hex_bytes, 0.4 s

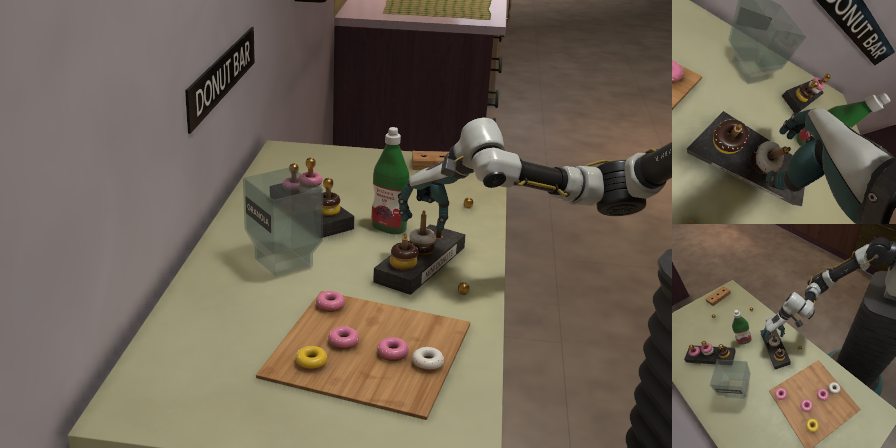R 193 825 1682, -2 100 1, -83 -2 55, 62, tips 15 8 124, 24 85 126, 6 86 125, -10 41 66, -22 39 60. Base. Camera 935, 1 45 89, 100 -1 0

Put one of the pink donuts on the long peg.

B187B570E7F68116CE584800800800800800800800800800800800800800800800800800800
